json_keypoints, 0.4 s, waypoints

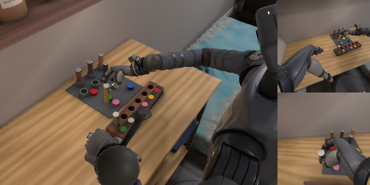R 605 -43 164, 23 67 -70, 95 -32 1, 23, tips 15 28 124, 24 66 125, 6 66 125, -10 43 57, -22 41 52. L 334 286 363, -12 -50 -86, -99 10 8, 96, tips 15 12 123, 21 -106 124, 4 -106 125, -13 -107 122, -28 -104 102. Base. Camera 144 569 907, 32 -63 -71, -87 -50 5
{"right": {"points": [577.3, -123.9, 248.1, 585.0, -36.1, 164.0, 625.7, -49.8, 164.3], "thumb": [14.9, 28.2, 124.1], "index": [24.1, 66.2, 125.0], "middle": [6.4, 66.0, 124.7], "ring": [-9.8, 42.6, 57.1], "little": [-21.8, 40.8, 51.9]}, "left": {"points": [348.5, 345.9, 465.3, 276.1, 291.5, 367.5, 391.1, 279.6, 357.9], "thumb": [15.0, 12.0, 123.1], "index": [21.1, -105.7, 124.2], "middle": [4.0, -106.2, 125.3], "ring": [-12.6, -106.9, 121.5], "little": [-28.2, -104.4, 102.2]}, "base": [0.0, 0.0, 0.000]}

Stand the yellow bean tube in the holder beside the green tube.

{"right": {"points": [500.1, -113.2, 243.3, 506.6, -26.8, 159.1, 533.8, -33.4, 159.2], "thumb": [15.9, 34.3, 122.8], "index": [23.6, 62.7, 124.3], "middle": [6.3, 63.3, 123.9], "ring": [-9.9, 41.9, 57.3], "little": [-21.4, 40.9, 52.2]}, "left": {"points": [348.4, 345.9, 465.7, 276.1, 291.5, 367.8, 391.1, 279.7, 358.2]}}
